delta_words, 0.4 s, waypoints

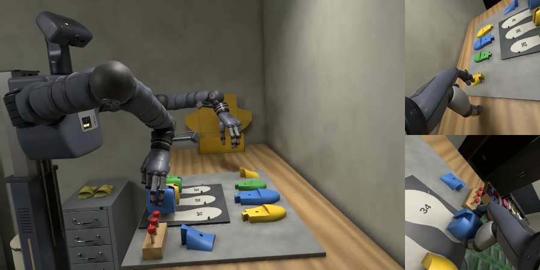R -148 319 822, -18 98 0, -1 0 -100, 55, tips 16 12 125, 24 83 125, 6 80 125, -10 43 56, -22 41 51. L 98 265 1252, 0 100 0, -52 0 86, 62, tips 15 -8 125, 23 -85 125, 6 -85 125, -10 -40 66, -22 -39 60. Camera 402, -1 17 98, 100 6 0

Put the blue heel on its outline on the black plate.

R down 10 close 14t503537491i498480497m500483496r500499500l500500500 L right 0 close 1t500500500i500500500m500500500l500500500
